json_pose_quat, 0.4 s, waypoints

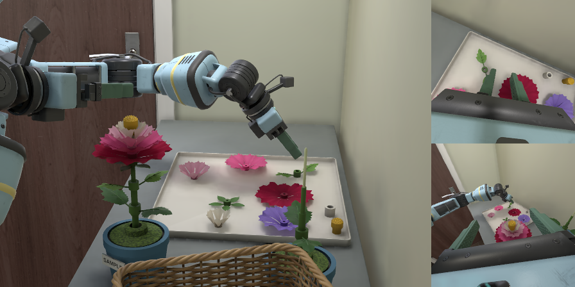R 418 -35 352, 43 88 -21, 90 -42 10, 110. L 713 423 93, 60 15 -79, 24 -97 1, 32. Camera 741 -951 619, -14 93 -35, 99 15 0
{"right": {"position": [0.418, -0.035, 0.352], "rotation": [0.305, -0.638, -0.446, -0.550], "gripper": 0.110}, "left": {"position": [0.713, 0.423, 0.093], "rotation": [0.037, -0.939, -0.117, -0.323], "gripper": 0.032}}

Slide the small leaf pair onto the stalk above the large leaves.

{"right": {"position": [0.418, -0.035, 0.351]}, "left": {"position": [0.713, 0.472, 0.062], "rotation": [0.055, -0.930, -0.163, -0.323]}}
